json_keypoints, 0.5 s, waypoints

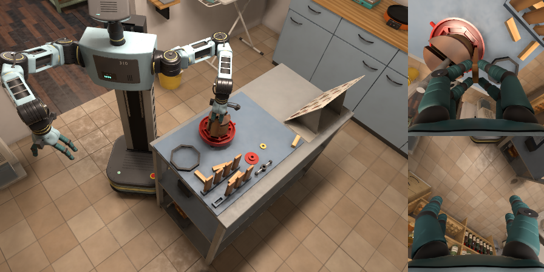R 553 -133 342, 0 0 -100, 0 100 0, 112, tips 19 -66 131, 19 66 131, -19 66 131, -19 -66 131. L 213 482 220, 0 0 -100, 98 -19 0, 6, tips 19 9 131, 19 -13 131, -19 -11 131, -19 11 130. Base. Camera 1123 372 1285, -60 4 -80, -6 99 9
{"right": {"points": [553.4, -132.9, 461.5, 553.2, -198.9, 341.6, 553.4, -67.2, 341.4], "thumb": [18.6, -65.8, 131.2], "index": [18.6, 65.7, 131.2], "middle": [-18.6, 65.7, 131.2], "ring": [-18.6, -65.7, 131.2]}, "left": {"points": [212.8, 481.5, 339.5, 225.7, 479.2, 219.6, 200.1, 484.2, 219.5], "thumb": [18.9, 9.3, 130.6], "index": [18.6, -12.9, 131.0], "middle": [-18.6, -11.4, 130.7], "ring": [-18.6, 11.0, 130.4]}, "base": [0.0, 0.0, 0.000]}

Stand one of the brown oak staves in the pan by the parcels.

{"right": {"points": [553.9, -132.8, 461.3, 553.7, -198.7, 341.4, 553.9, -67.0, 341.3]}, "left": {"points": [210.3, 482.0, 331.7, 219.9, 480.3, 211.7, 200.3, 484.1, 211.7], "thumb": [18.8, -4.7, 123.6], "index": [18.6, 10.4, 119.4], "middle": [-18.6, 9.9, 119.3], "ring": [-18.6, -9.9, 119.4]}}
